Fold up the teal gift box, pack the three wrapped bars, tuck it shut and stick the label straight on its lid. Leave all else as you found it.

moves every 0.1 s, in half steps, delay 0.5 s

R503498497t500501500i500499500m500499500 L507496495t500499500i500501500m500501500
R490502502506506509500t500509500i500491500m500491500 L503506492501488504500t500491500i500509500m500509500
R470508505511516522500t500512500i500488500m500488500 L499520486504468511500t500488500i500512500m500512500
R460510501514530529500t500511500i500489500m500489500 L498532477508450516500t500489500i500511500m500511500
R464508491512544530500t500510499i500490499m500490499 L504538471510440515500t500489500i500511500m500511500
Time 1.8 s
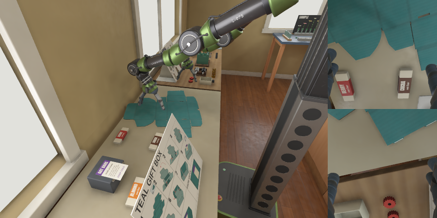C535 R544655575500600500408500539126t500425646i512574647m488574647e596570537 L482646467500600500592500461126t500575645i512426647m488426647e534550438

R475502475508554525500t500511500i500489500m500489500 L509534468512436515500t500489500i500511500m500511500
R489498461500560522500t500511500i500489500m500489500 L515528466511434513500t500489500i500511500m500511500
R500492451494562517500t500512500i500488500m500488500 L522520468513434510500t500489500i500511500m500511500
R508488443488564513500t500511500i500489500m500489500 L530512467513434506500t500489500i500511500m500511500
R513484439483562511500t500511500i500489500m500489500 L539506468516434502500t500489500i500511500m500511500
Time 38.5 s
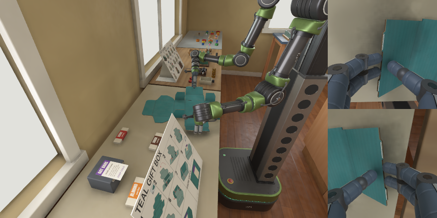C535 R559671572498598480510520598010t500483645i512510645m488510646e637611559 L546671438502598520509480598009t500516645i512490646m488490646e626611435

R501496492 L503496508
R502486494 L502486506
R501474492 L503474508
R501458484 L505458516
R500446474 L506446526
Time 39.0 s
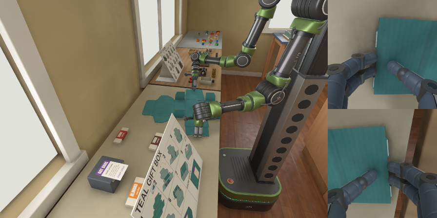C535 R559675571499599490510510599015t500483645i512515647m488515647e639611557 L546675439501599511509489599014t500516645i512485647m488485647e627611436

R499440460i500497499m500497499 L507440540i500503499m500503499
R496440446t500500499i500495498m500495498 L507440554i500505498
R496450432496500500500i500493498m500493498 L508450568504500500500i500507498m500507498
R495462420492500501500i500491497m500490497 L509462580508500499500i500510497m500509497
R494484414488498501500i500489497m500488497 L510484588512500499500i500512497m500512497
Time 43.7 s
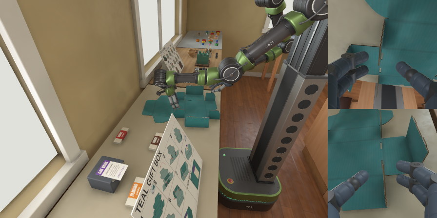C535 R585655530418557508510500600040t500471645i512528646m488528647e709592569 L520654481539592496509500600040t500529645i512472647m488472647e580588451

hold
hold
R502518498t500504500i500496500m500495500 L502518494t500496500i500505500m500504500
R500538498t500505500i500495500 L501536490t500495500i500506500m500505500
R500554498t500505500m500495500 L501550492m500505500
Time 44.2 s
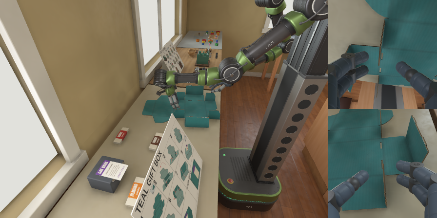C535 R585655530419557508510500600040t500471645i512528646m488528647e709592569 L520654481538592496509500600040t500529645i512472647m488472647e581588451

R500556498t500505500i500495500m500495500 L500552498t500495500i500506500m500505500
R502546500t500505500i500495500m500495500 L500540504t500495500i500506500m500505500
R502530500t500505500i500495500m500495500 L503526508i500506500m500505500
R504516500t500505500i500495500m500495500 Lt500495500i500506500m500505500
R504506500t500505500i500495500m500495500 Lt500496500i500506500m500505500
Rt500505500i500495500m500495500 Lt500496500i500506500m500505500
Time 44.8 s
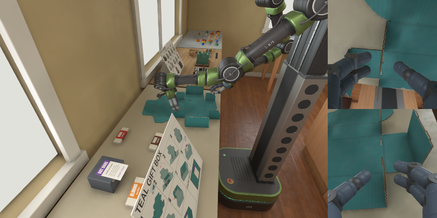C535 R585660530418557508510500600032t500475645i512524646m488524647e707594568 L520659480539592496509500600031t500525645i512477647m488476647e579587450

Rt500505500i500495500m500494500 Lt500496500i500506499m500505500
Rt500505500i500495500m500494500 Lt500496500i500506499m500505500
Rt500505500i500495500m500494500 Lt500496500i500506500m500505500
Rt500505500i500495500m500494500 Lt500495500i500505500m500505500
Rt500505500i500495500m500494500 Lt500495500i500505500m500505500
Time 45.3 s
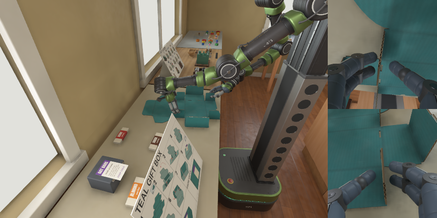C535 R585667530418557508510500600018t500482645i512517646m488517647e704595568 L520664481539592496509500600017t500518645i512485647m488483647e577584451

Rt500505500i500495500m500499499 Lt500495500m500505500
Rt500501500i500497500m500498499 Lt500495498i500505498m500504499
Rt500512494i500491496m500488495 Lt500483490i500515492m500513493
Rt500524485i500482490m500478489 Lt500473482i500524486m500521487
Rt500531478i500475485m500472484 Lt500471480i500527484m500523486
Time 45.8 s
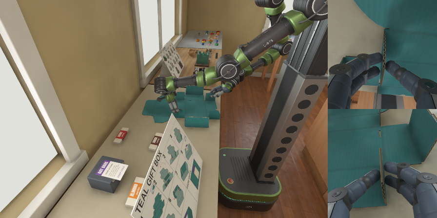C535 R585667530419557508510500600003t500490645i512510647m488509647e705595568 L520665481538592496509500600004t500512645i512493647m488490647e577584451

hold
Lt500472482m500523487
Rt500529480
hold
hold
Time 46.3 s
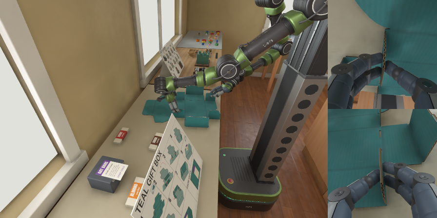C535 R585667530419557508510500600000t500493645i512507646m488507647e705595568 L520665481538592496509500600000t500508644i512494646m488494646e577584451

R504500496500502500500 L500498504500502500500
R505500492500504500500 L498498506500506500500
R509502491502506500500 L497498508500508500500
R507498490500508500500 L497498510500508500500
R503496492498506496500 L496498506
R498492494497502490500 L498498502500502502500
R490488497497500480500 L502496498502500506500
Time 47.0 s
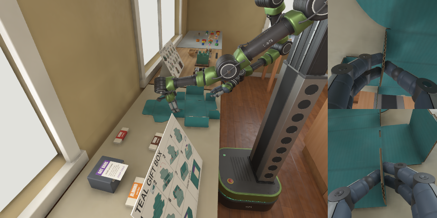C535 R585667529419558509511500599000t500494644i512507646m488507647e704595568 L520665481538592496510500600000t500508644i512494646m488494646e577584452

R486484497496500472500 L508496497503500508500
R482484499496500464500 L514492497503500514500
R480484501495500460500 L518490497503500520500
R476486504493500458500 L522488497504500526500
R472488504493500456500 L526488496504498530500
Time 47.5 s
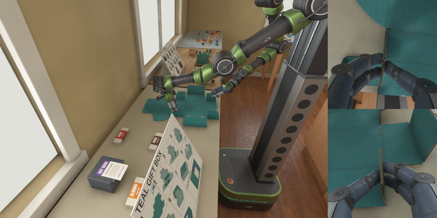C535 R585667528421561511514500599000t500494644i512507646m488507647e701595575 L518665483538592494514501599000t500508644i512494646m488494646e573580453

R470490504493500454500 L530488498506498534500
R468492504493500452500 L534488498506500538500t500473483i500527484
R466494504493500450500 L536488496507500542500
R466496504493500448500t500529481m500471483 L538490496507500544500
R466500504491500449500 L540492497507500546500
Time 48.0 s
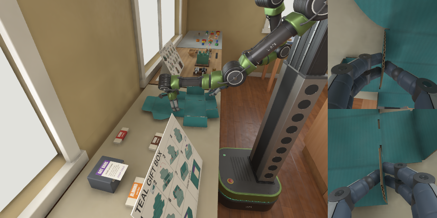C535 R582664529440580509514500599000t500494644i512506646m488507647e700599563 L520663482525597496514500599000t500508644i512494646m488494646e586592451

R466502504491500450500 L540494497507500546500i500528483m500522488
R468504504494500462500 L542496497507500548500
R470506504496500476500 L542500497507500550500
R474508502 L544502497507500552500
R476510502 L546504497507500552500
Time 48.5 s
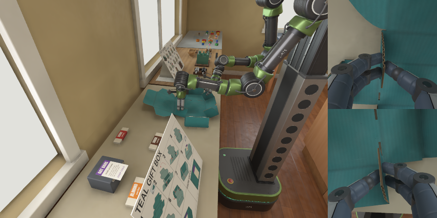C535 R576663530472596505514499599000t500494644i512506645m488508647e682608553 L526661481495600500513501599000t500508644i512494647m488495645e609605447

R476512502 L544508497508500554500
R476514502 L542512497508500554500
R478514501 L538516498507500552500
R480512499 L536518496505500546500
R486510499 L524514496504498532500
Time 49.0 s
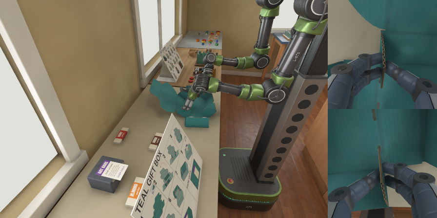C535 R570663531493600502514499599000t500494644i512506646m488507646e663612550 L533660480460592504512500599000t500508644i512494647m488495645e635612442

L514510497i500529482m500521488
hold
hold
L502504502500502500500
hold
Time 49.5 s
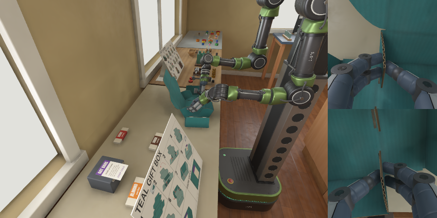C535 R566665531494600502514499599000t500494644i512507646m488507646e658612550 L541662479430571508511500599000t500508644i512494647m488495645e659611436

hold
R494508498498494502500 L508506497500494502500
R490510501498488502500 L514508497500488506500
R484514501t500528481i500475485m500472485 L522512499501488518500
R480518501 L524516498502490528500
R482522499 L524520498502494532500
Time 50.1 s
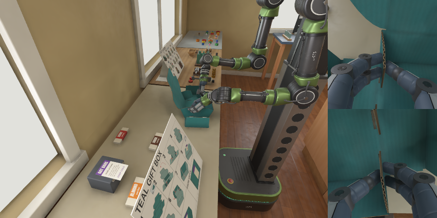C535 R566665531494600502514499599000t500494644i512507646m488507646e658612550 L541662479427567508510500599000t500508644i512494646m488495645e662610435

R484522499500498504500 L522520499500496530500
R488520499 L518516499500498524500
R492516501 L512514499499498516500
hold
L504506500500500504500
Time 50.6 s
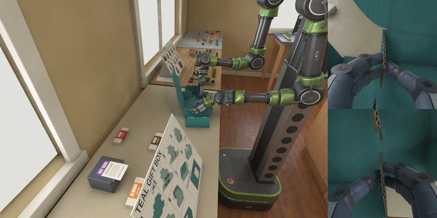C535 R564666532495600501509500600000t500494644i512507646m488507646e655612550 L544664479419559503503500600000t500508644i512494646m488495645e666609432

R500510498t500528482i500474484m500473486
L502504500
hold
hold
R498512498498500496500 L504506500500500502500
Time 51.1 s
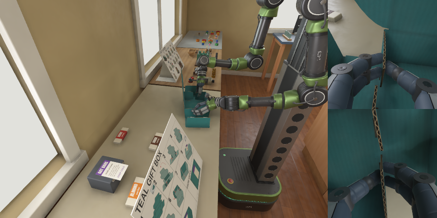C535 R562668532494600501509499600000t500494644i512507646m488507646e653612550 L547666478411546501501500600000t500508644i512495646m488495645e669608429

R496512500497500492500 L506508500500500506500
R494514500497500490500 L506510502501500508500
L506510500501500508500
R498512498500500496500i500473483 L508510499501500508500
L506510500499500508500
L504508500
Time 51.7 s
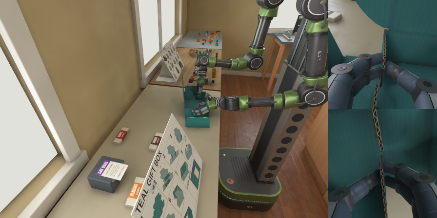C535 R561668532495600501509499600000t500494644i512507646m488507646e652612550 L547666478411545501501500600000t500508644i512495646m488494645e670608429

R502508498498498502500
hold
hold
hold
L500504500498500504500
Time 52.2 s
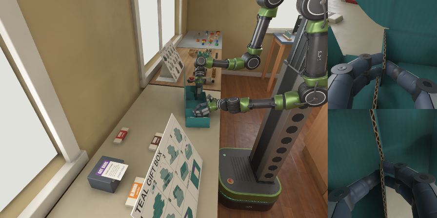C535 R561669532501600501509499600000t500494644i512507646m488507646e648612550 L548667478409541502501499600000t500508644i512495646m488494645e670608428

L500504500498500506500
hold
hold
Rt500527483i500472482m500474487 Li500529481m500521489
hold
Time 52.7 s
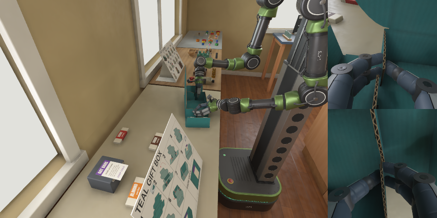C535 R560669532501600501508499600000t500494644i512507646m488507646e648612550 L548667478409540502501499600000t500508644i512495646m488494645e670608428

hold
R504506498498500504500
R504506498498500506500
L500504500498500502500
R504504500
R504504500500500504500
L500502500496500502500
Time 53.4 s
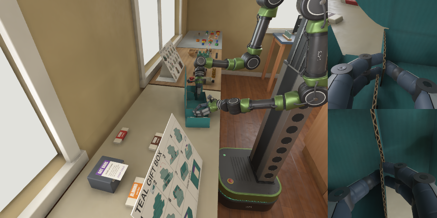C535 R560669532501600501509499600000t500494644i512507646m488507646e648612550 L548667478408539502501498600000t500508644i512495646m488494645e670608428

R504506498
hold
hold
hold
R502500500500500500500
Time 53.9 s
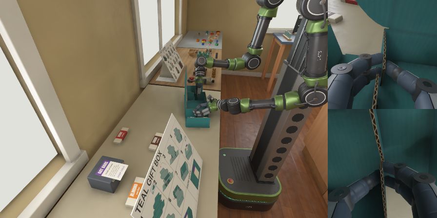C535 R561669532499600501509499600000t500494644i512507646m488507646e649612550 L548667478408540502501498600000t500508644i512495646m488494646e670608428

hold
R500500500i500471481
hold
R502500500500500500500
hold
hold
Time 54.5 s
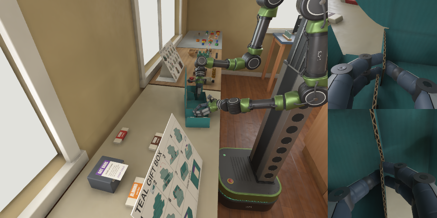C535 R561669532499600501509499600000t500494644i512507646m488507646e649612550 L548667478408540502501499600000t500508644i512495646m488494646e670608428

hold
Rt500520489i500479487m500481491
Rt500506497i500493497m500494498
Rt500499500i500501500m500501500
Rt500498500i500502500m500502500
Rt500498500i500504500m500503500
